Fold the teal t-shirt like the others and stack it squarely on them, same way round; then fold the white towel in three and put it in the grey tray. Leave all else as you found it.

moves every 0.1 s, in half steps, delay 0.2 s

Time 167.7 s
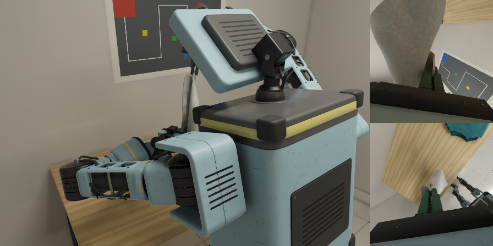C523 R509562511487598515597516480006e588536505 L502619510551500586414500551003e430608400

hold
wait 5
R499502502500502500500 L494500498496502502500
R500506503500504500500 L488500495493502505500
R500510506498506499500 L484500494492502509500
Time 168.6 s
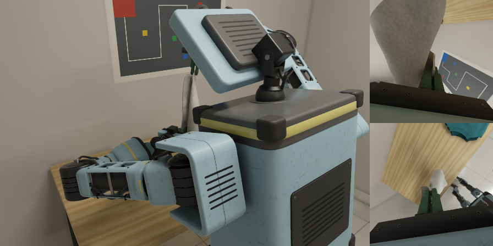C523 R509562511487598515597516480006e588536505 L502619510551500586414500551003e429607400

R499512507497508500500 L482502493488504511500
R499514507497508500500 L478502492487504512500
R501514508497508500500 L474500491485506514500
R499516510497510500500 L472500489483506517500
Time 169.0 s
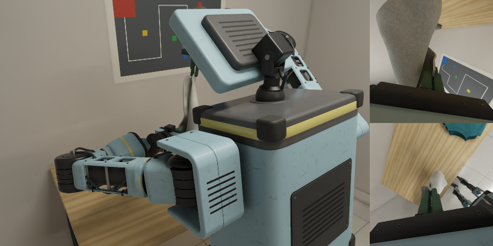C523 R509565513489598515595515474006e588537505 L497619509552512584415498553003e427596399

R498520509497512497500 L471498488482506518500
R499522510497514497500 L469498487480506517500
R499522510497514500500 L468498488480506517500
R499520510497512500500 L469496490480506520500
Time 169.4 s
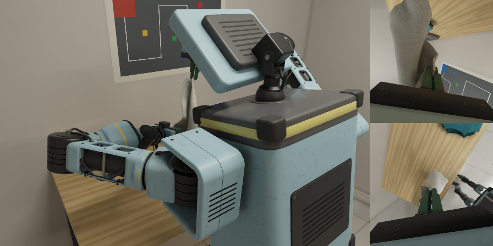C523 R509569515491599513593513465006e587539506 L491619506553530579418495557003e426580397

R499520510496512499500 L472496489480506520500e510442498
R498522509496512499500 L472494489480506520500e508454494
R498524509496512499500 L471496488480506517500e511458499
R498522509498512499500 L472492489480506517500e511462499
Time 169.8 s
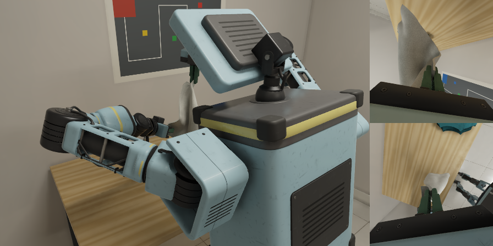C523 R509573517492599511589512457006e587541508 L485618503551546572421493561003e428567396

R498522509498512499500 L475494489482508518500e509474502
R499522507496512499500 L475494489480508520500e510476506
R499524507496512499500 L475494489479506519500e513472509
R498522509497514500500 L477490490482506518500e518466510
